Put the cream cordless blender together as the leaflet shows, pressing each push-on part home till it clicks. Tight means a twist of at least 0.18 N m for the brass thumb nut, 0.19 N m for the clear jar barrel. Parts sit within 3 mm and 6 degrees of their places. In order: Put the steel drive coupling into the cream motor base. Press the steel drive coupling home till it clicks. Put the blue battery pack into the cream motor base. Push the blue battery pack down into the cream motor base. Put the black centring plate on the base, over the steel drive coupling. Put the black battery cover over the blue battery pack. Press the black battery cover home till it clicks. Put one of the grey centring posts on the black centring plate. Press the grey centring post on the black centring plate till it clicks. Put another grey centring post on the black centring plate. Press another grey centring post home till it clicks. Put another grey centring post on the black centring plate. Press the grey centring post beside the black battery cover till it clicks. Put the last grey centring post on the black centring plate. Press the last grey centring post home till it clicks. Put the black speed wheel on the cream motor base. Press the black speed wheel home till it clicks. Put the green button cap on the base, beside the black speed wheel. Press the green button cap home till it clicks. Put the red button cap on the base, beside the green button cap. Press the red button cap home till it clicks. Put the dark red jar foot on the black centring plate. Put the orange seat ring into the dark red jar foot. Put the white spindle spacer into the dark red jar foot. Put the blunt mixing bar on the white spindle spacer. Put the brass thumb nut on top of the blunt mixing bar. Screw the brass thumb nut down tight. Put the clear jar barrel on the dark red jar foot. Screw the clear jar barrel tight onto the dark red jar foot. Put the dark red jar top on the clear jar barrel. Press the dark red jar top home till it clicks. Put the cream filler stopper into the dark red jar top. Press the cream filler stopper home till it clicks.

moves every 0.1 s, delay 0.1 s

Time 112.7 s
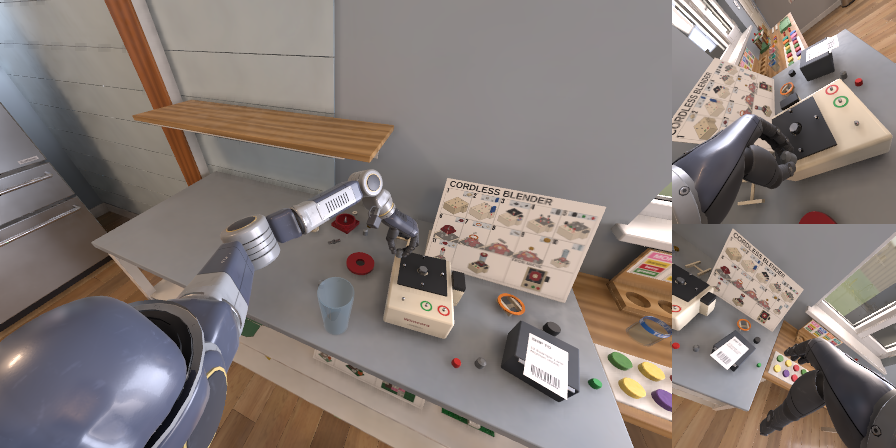C539 R628576268500600500546500589096t515488623i521606624m504606625r487607622l472604602e621573183 L550623376502600499400502509012t515467624i523441626m506440625r490458556l478458551e460580338 E528539

L539503510501494500500e546491494
L523510506501498500500
L508513503
L500509501
L498503500
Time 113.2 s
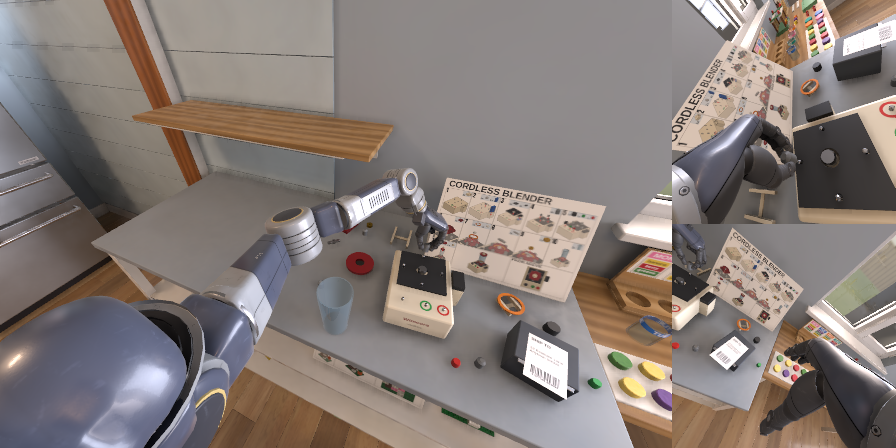C539 R628577268500600500546500589096t515488623i521606624m504606625r487607622l472604602e620573183 L567625381499600500400499496012t515467624i523441626m506440625r490458556l478458551e480575336 E528539

hold
hold
hold
hold
hold
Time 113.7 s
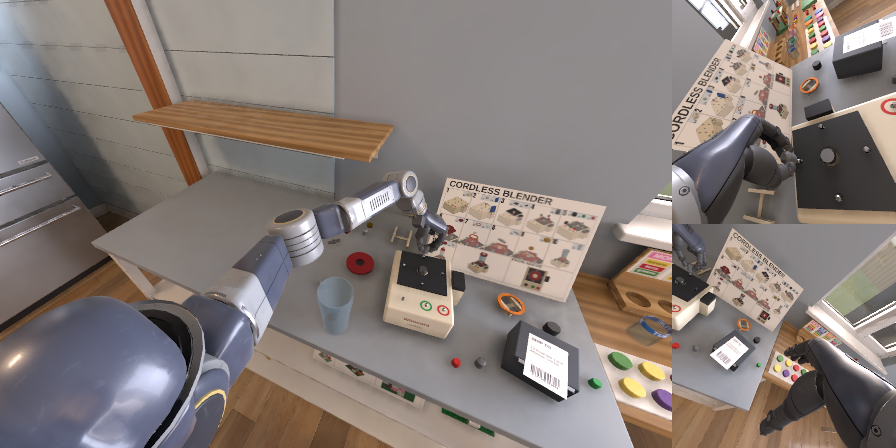C539 R628576268500600500546500589096t515488623i521606624m504606625r487607622l472604602e620573183 L568626381500600500400500496012t515467624i523441626m506440625r490458556l478458551e480576336 E528539

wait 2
L498505498500500499500
L498510497499500499500
L497511498499500499500
L498508499
L498506499
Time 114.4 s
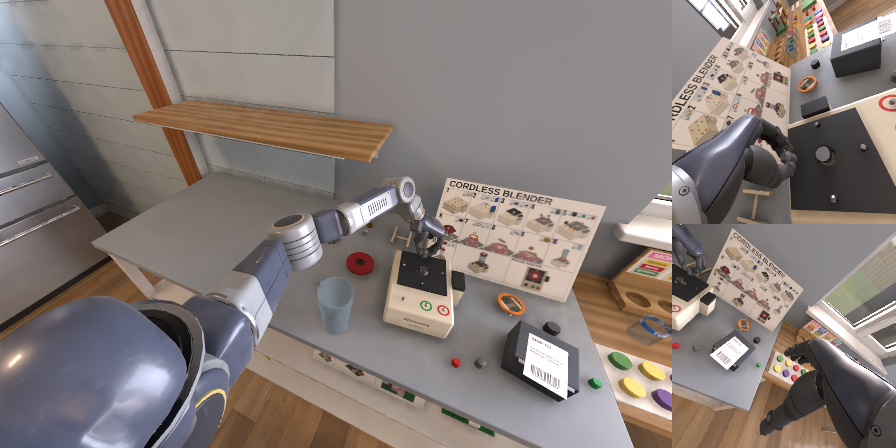C539 R628576268500600500546500589096t515488623i521606624m504606625r487607622l472604602e620573183 L567630380501600499400501496012t515467624i523441626m506440625r490458556l478458551e480578335 E528539

L499505499
hold
L498500499t500481494m499508497r500499500
hold
hold
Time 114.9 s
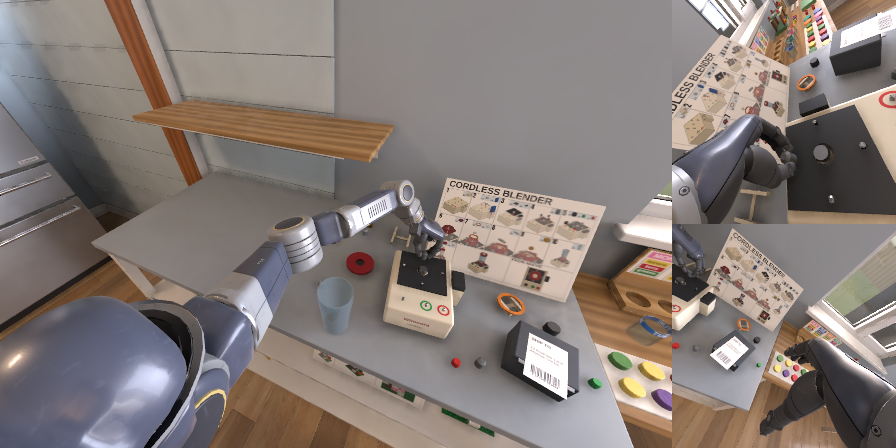C539 R628576268500600500546500589096t515488623i521606624m504606625r487607622l472604602e620573183 L568632380501600499400501496012t515467624i523441626m506440625r490457556l478458551e480580335 E528539

Lt501486495i499508497m500507497
L499501500t501495499i500503499m500502499
L499500500t501501500i500499500m500499500
L498498499t500502500i500497500m500498500
L498493499t500503500i499496500m500497500
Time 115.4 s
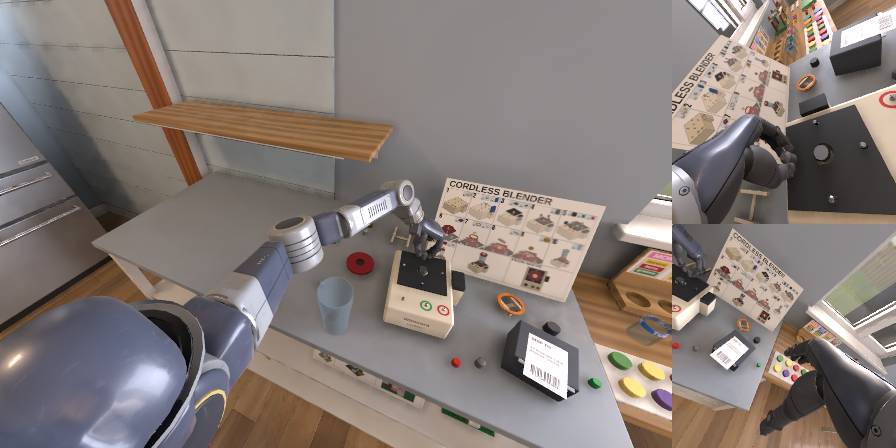C539 R628576268500600500546500589096t515488623i521606624m504606625r487607622l472604602e620573184 L568632381501600499400501496014t515469625i524439626m506439626r490457556l478458551e480579335 E528539

L499488499t500504500i499496500m500496500
L500486500t500505500i500494500m500495500r500502503l500502504
L502487500t500503500i500496500r500501503l500501503
L506492500r500502506l501502506
L509497500r500500504l501501503
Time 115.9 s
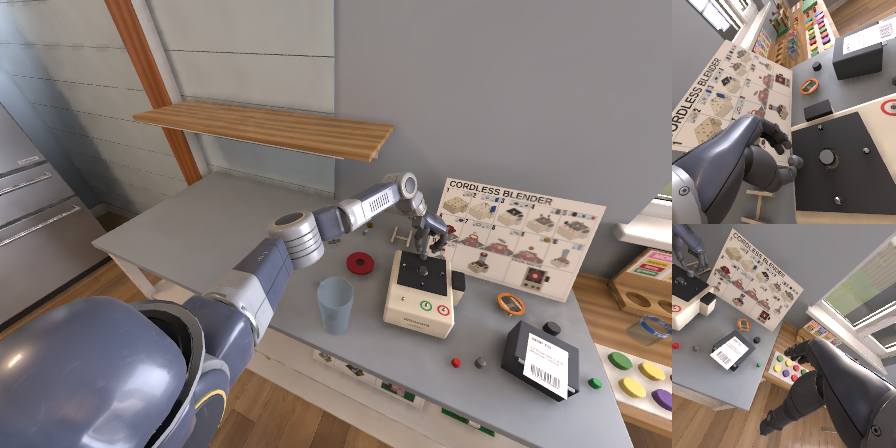C539 R628576268500600500546500589096t515488623i521606624m504606625r487607622l472604602e620573183 L569627381501600499400501496026t514474625i523433626m506433625r490458559l478460553e481577335 E528539

L511500500501500500500r500500503l500500502
L510500500r500500502l500500502
L505503500t501500500r500500502
L499506500r500500502
L497508499r500500502l500500502
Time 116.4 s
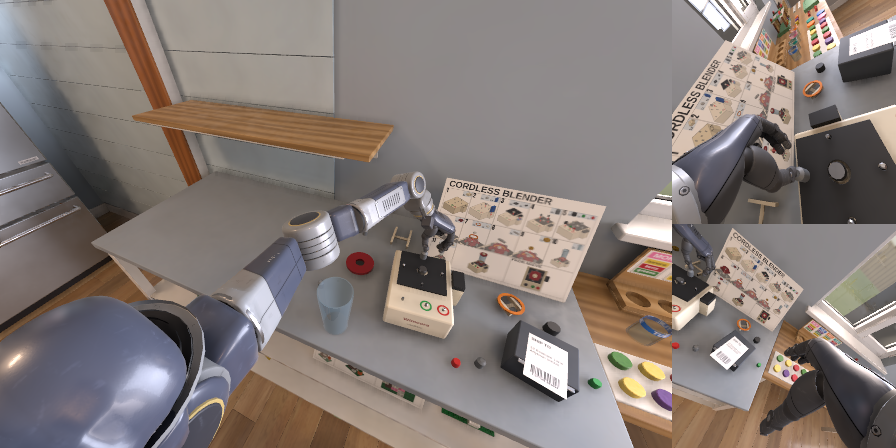C539 R628577268500600500546500589096t515488623i521606624m504606625r487607622l472604602e620573183 L574627382501600500400501496027t515474625i523432626m506433625r490459564l478461558e488575333 E528539

L496512499
L497516500r500501501l501500501
L496518501r500501501
L496522500
L496525501
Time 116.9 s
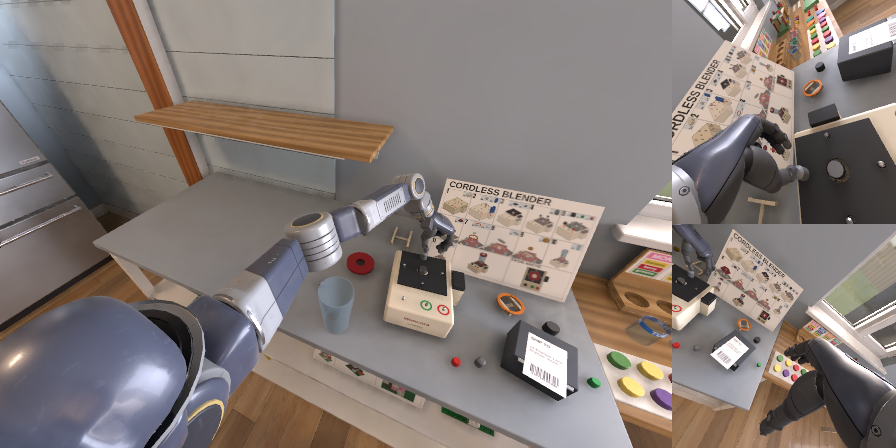C539 R628576269500600500546500589096t515488623i521606624m504606625r487607622l472604602e621573185 L574628383501600501400501496024t515472623i523433626m506433625r490460566l479461559e490576334 E528539

hold
L497525501t500503502
Lt500504503
Lt500505503
L497523500
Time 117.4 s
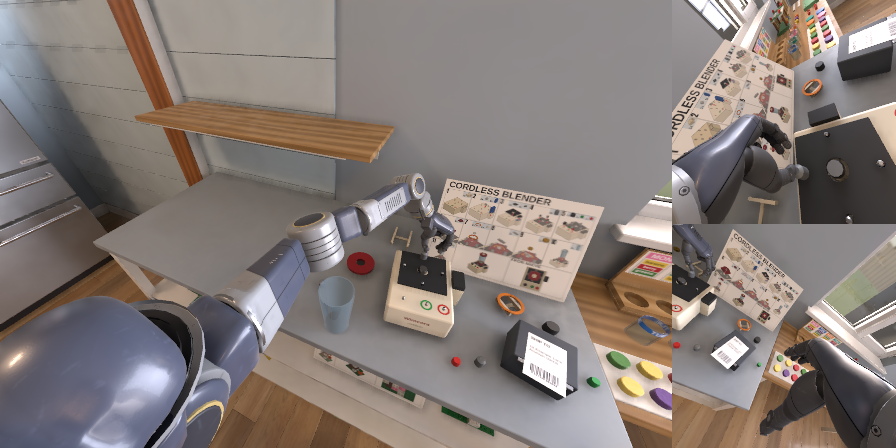C539 R628576269500600500546500589096t515488623i521606624m504606625r487607622l472604602e621573186 L574628383500600501400500496024t515472624i523432626m506433625r490460566l479461559e491575334 E528539

L497513500t500505502
L496501500t500506502e490501505
L495488500e487495507
L490476499t501506501
L473478493500501498500t501499499
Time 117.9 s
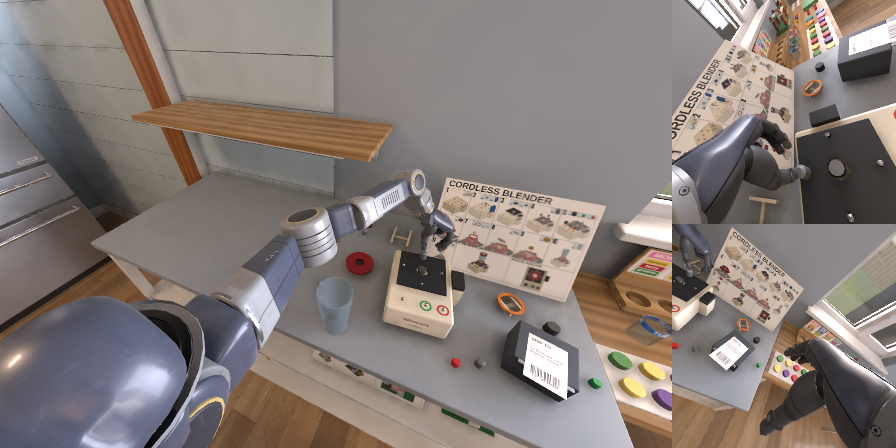C539 R628577268500600500546501589096t515488623i521606624m504606625r487607622l472604602e620573183 L572624381500600500400500496029t515477626i523432626m506433625r490460566l479461559e487574333 E528539

L456490488500503499500t500497499
L447503487500507499500t500497499
L445511487499512498500t500498499e448518500
L445519487499517497500e454520495
L447525487499522497500
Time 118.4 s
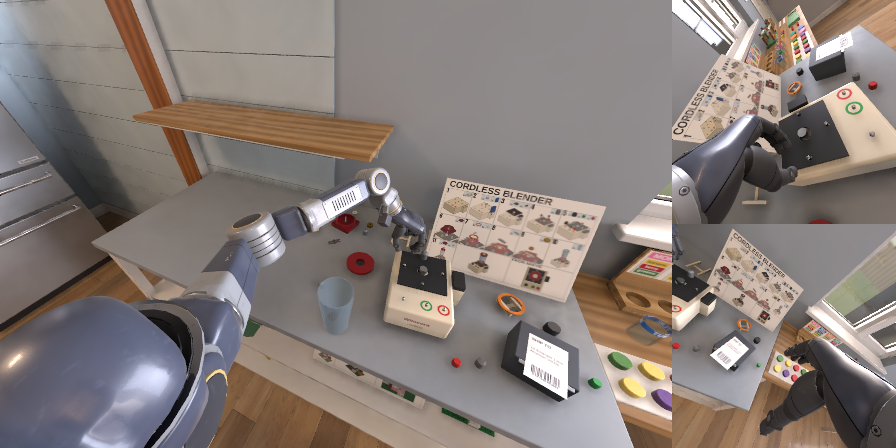C539 R628576268500600500546500589096t515488623i521606624m504606625r487607622l472604602e621573183 L548624375503600500401503510026t515474625i523432626m506433625r490460566l479461559e461580338 E528539

L450530486499525498500
L452533486500526500500
L455535485501525502500
L457537485501524503500e490510494
L463536487501520503500e493508495
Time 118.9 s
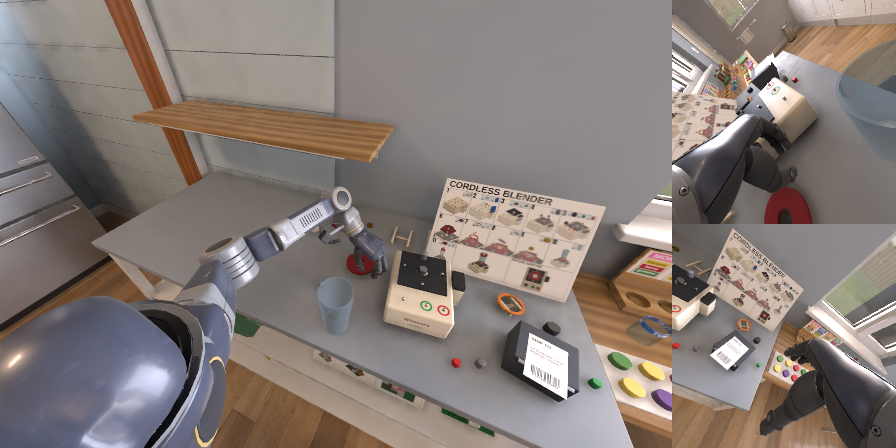C539 R628576268500600500546500589096t515488623i521606624m504606625r487607622l472604602e620573183 L522641367503600499415503553026t515474624i523432626m506433625r490460566l479461559e446591332 E528539

L473533490501514502500e496509495
L484527493501508501500
L493521496500503501500
L498512499
hold
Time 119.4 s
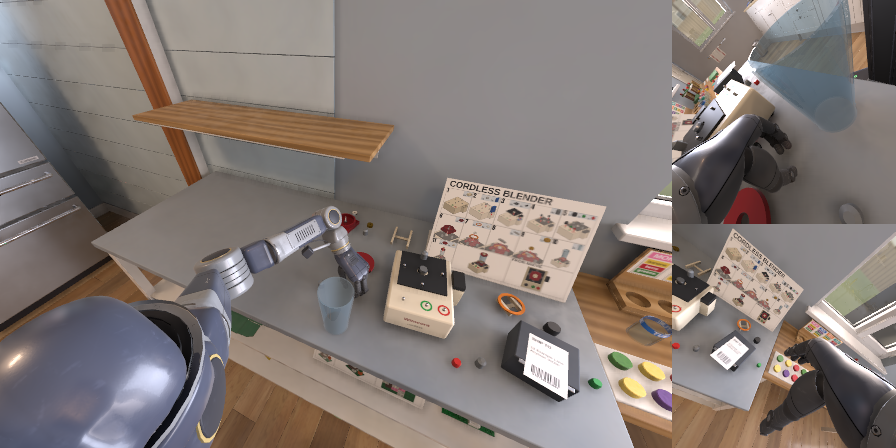C539 R628576268500600500546500589096t515488623i521606624m504606625r487607622l472604602e621573183 L512656363501600500427501568026t515474624i523432626m506433625r490460566l479461559e443596329 E528539

hold
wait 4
L500499500
hold
hold
L499490499t500502500i501499500m500498500
